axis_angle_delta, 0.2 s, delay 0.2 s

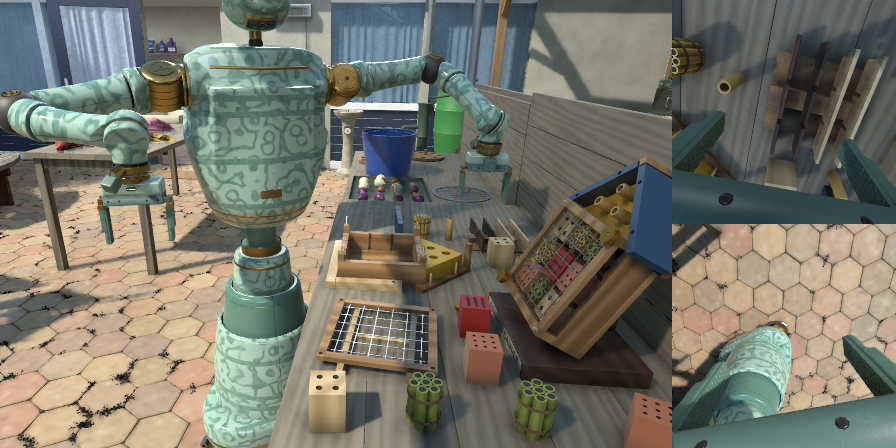R 347 -330 170, 0 -1 -100, -20 -98 1, 110. L 300 593 153, -1 0 -100, 47 88 -1, 110. Base. Camera 1301 -296 514, -87 37 -34, 39 92 1

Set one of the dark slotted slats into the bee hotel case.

right position: 0.0 0.0 -0.6; rotation: 0.83 0.11 -0.55 0.1
left position: -0.1 0.1 -0.6; rotation: -0.83 -0.55 0.04 0.5
base: 0.0 0.0 0.0
